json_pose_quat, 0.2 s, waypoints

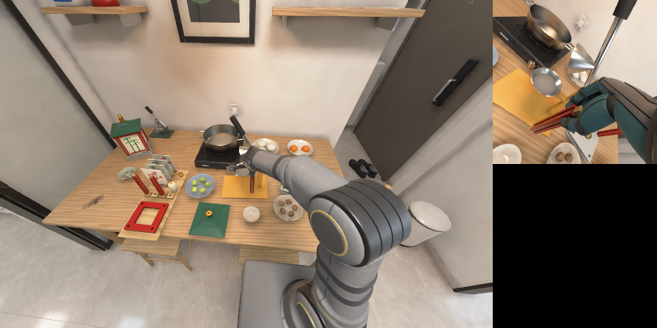R 481 186 260, 1 0 -100, 100 -4 1, 13, tips 12 25 104, 20 50 105, 5 50 105. Base. Head 6 46. Camera 19 167 788, 69 7 -72, 10 -100 0
{"arm": {"position": [0.481, 0.186, 0.260], "rotation": [0.002, 0.721, 0.693, 0.002], "gripper": 0.013, "thumb": [0.012, 0.025, 0.104], "index": [0.020, 0.050, 0.105], "middle": [0.005, 0.050, 0.105]}, "base": [0.000, 0.000, 0.000], "head": [0.099, 0.800]}

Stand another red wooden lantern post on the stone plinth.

{"arm": {"position": [0.501, 0.120, 0.248], "rotation": [0.002, 0.739, 0.674, 0.002], "gripper": 0.000, "thumb": [0.014, 0.039, 0.100], "index": [0.019, 0.043, 0.102], "middle": [0.005, 0.044, 0.102]}}
